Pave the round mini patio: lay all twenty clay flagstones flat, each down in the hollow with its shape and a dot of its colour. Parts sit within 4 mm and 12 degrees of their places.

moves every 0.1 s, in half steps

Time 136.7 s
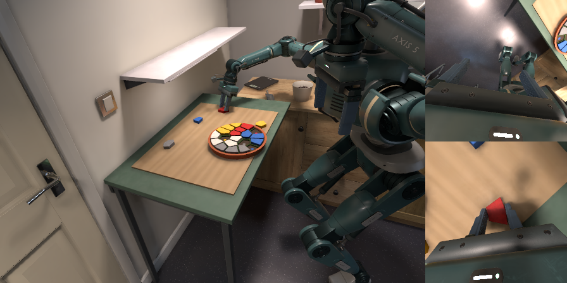C534 R502652548471594484452500588040e588590582 L556574370500600500495500600110e603554323

R499486502
R499472497500502500500
R498460480500512500500
R496460458500526500500
R494462432500542500500
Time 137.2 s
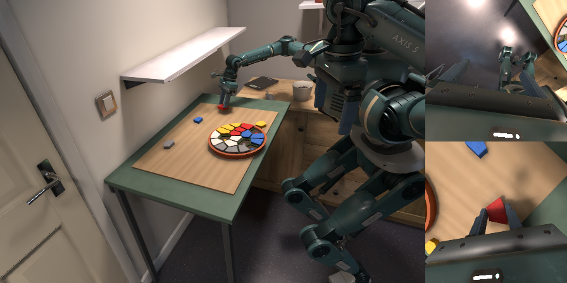C534 R501645545469594487461500592040e587589582 L556574370500600500495500600110e603554323

R498470415500554500500
R506482406500562500500
R513494405498566499500e428496470
R521500405498568499500e422494462
R528500408500568500500
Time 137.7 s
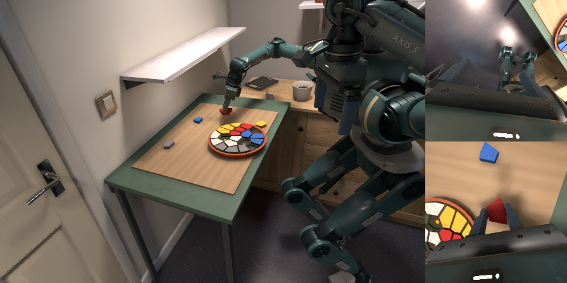C534 R503641521467594505514499599040e570589575 L556574370501600500495500600110e603554323

R540502412500568500500
R546502417498568499500
R556502420498568499500
R563502423500568500500e426498427
R571502425500568500500e430482422
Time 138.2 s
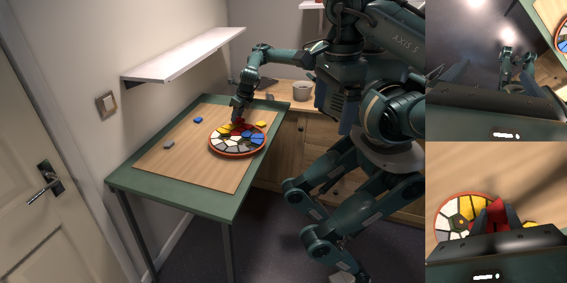C534 R516642499475594524568500573040e550590559 L556574370501600500495500600110e603554324

R573502432500566500500e443460422
R568502446500556500500e457452436
R556504461501542498500e471456449
R539502474499528497500e484466462
R522500485498518499500e492480476
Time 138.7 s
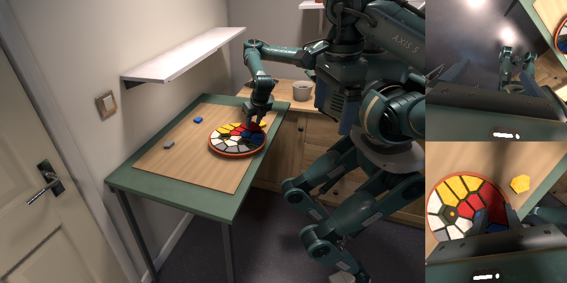C534 R531642486487594533593499538040e539580543 L556574370501600500495500600110e603554324

R512500491498510499500e497488490
R506500496e498496493
R503500499500502500500
hold
hold
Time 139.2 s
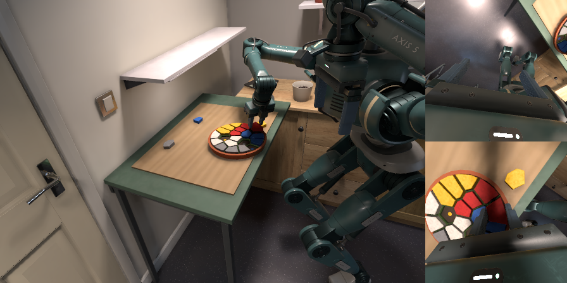C534 R533642485489594533594500533040e539578541 L556574370500600500495500600110e603554324

hold
R500508500500498500500
R499514502
R499518502
R500516500
R500512500
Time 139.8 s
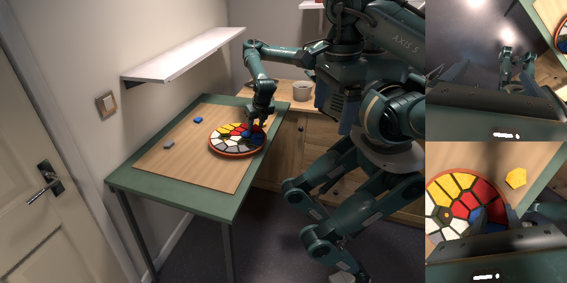C534 R533645486489594533594500534040e538580541 L556574370500600500495500600110e603554324

R500508500
hold
R500502500500500500510
R500500500500500500505
hold
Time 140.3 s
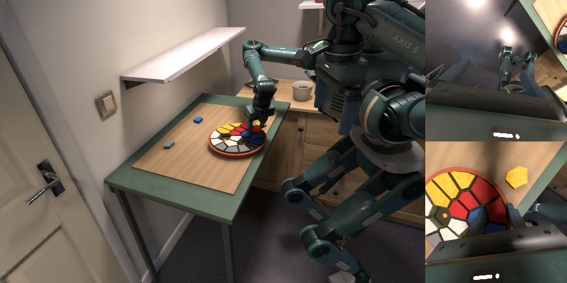C534 R533647485489594533594500534048e538581541 L556574370500600500495500600110e603554324

hold
hold
hold
R500488500
R497478501500498500500
R483478511502496501500
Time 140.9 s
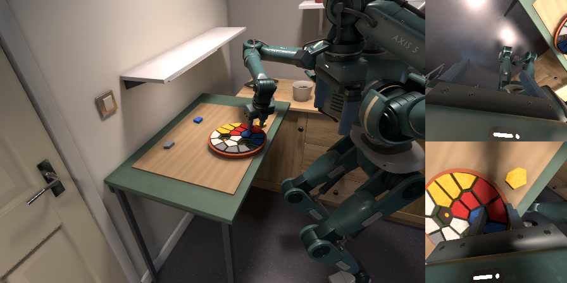C534 R533645486489594533594500534045e539580542 L556574370501600500495500600110e603554324

R467488522504492501509
R444496538506488502500
R430498549506484502500
R419498556505482504500
R414500557505482504500
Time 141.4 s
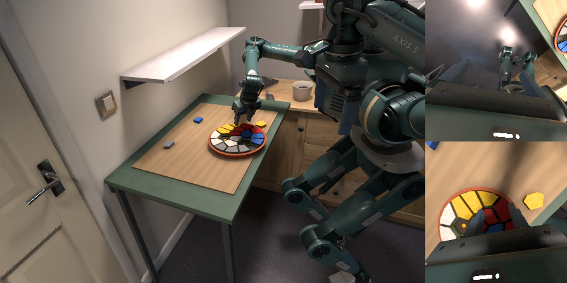C534 R518643496483592535589499545054e543579549 L556574370500600500495500600110e603554323

R414500559507480505500
R414500559507480505500e517494523
R414500559505480504500
R412500558503480503500
R414502559503480503500
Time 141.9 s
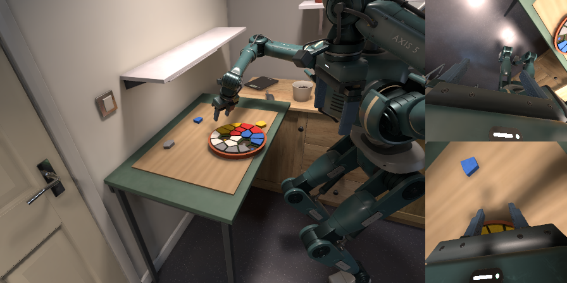C534 R495643511475590535580499560054e547579555 L556574370500600500495500600110e603554324

R414502559503480503500
R415504555503480503500
R420504552503482503500
R432504544501486503500
R447502534499488502500e494500494
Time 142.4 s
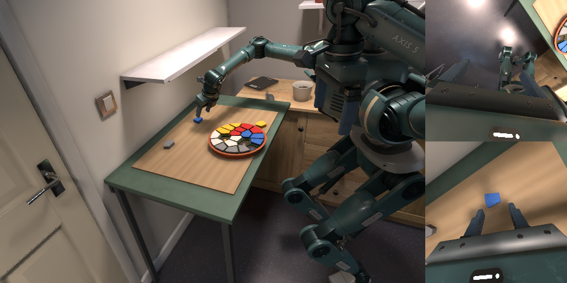C534 R474644526468589533570499572054e548581556 L556574370500600500495500600110e603554324

R465502520499492502500
R479500512501494503500
R490502505
hold
R498500499
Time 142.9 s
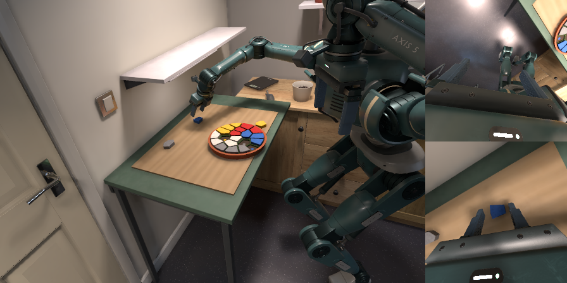C534 R469644529466588532566499575054e547581555 L556574370500600500495500600110e603554324

hold
R500500500
hold
R500502500
R500516500
R500530500
R500534500
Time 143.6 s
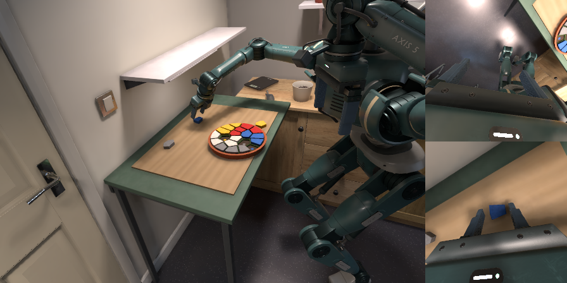C534 R469647529466588532566499575054e547582555 L556574370500600500495500600110e603554324

R502530501
R500520500
R500512500500500500493
R500506500
R500504500
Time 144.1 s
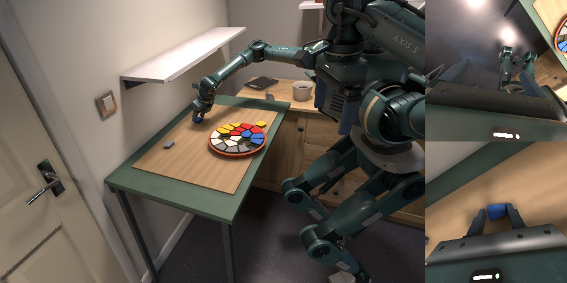C534 R469652529466588532566499575047e546584555 L556574370500600500495500600110e603554324

R500502500500500500493
hold
R500500500500500500493
hold
R500500500500500500493
R500500500500500500504
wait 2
R500486500
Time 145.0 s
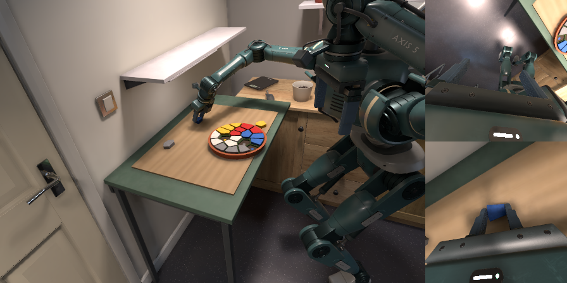C534 R469652529466588532566499575039e546584555 L556574370500600500495500600110e603554324

R503472499500498500500
R512460485500492500500
R525460466500482500500
R538462446500470500500
R552470431500462500500
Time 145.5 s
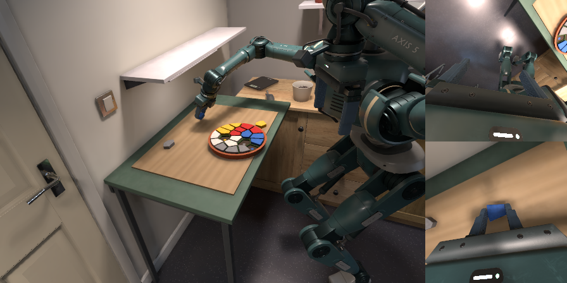C534 R474644522462588527557499582039e549581557 L556574370501600500495500600110e603554324

R560482421500458500500e514484514
R564494416501456498500e508488507
R565500413499454497500e506492506
R565502413498454499500e502494501
R564502415498454499500
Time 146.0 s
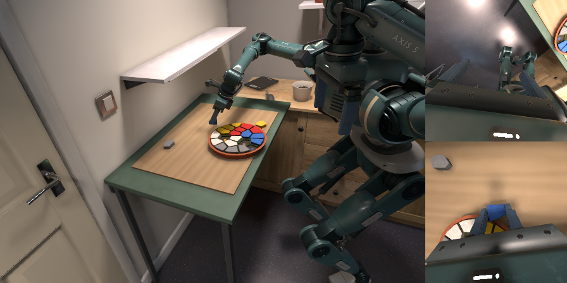C534 R490641501455589510520499598039e551578559 L556574370501600500495500600110e603554324

R567502413500454500500
R567502413500454500500
R567502413500452500500
R567502413501452498500
R569502414501454498500e475492468
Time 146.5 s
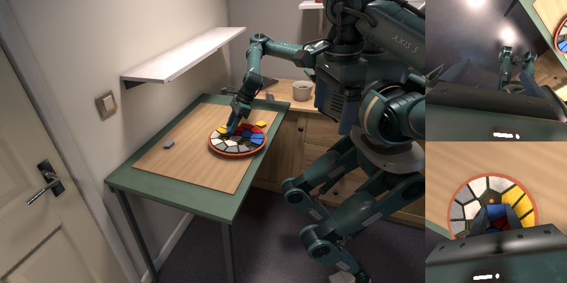C534 R507642478455589491477499597039e548578555 L556574370500600500495500600110e603554324

R568502416498456499500e475492463
R564502421498458499500e475496463
R556502433498464499500e477502462
R542502447500472500500e481500470
R527502465500480500500e488500481
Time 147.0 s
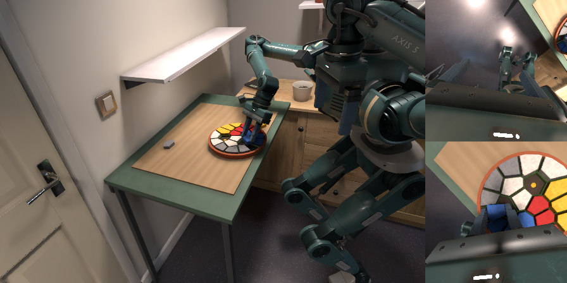C534 R522642460460589476448499585039e541577546 L556574370501600500495500600110e603554323

R516500480500488500500e493500489
R508500490500494500500e496498492
R504500495
hold
hold
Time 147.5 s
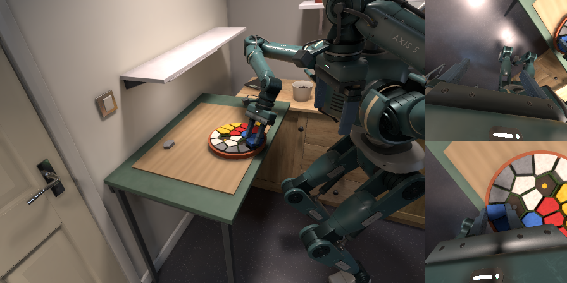C534 R525642456463589473441499581039e540577544 L556574370500600500495500600110e603554323

R500510500500498500500
R500520500
R500524500
R500522500
R500516500
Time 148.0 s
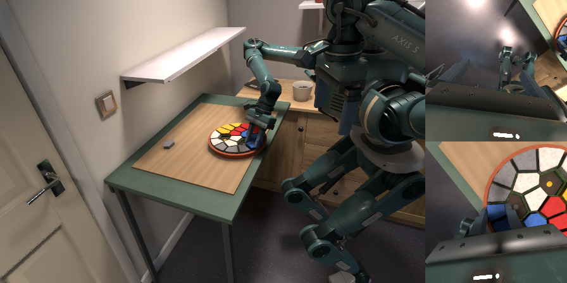C534 R525647456463589473440499580039e540580543 L556574370500600500495500600110e603554323

R500510500
R500506500
R500504500500500500510
R500500500500500500505
hold
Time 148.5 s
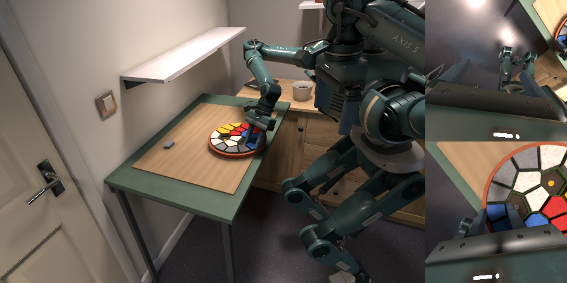C534 R525648456463589473440499580044e539581543 L556574370500600500495500600110e603554323

hold
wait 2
R500482500
R501466503501498498500
R505468515501488498500
R512482532501476498517
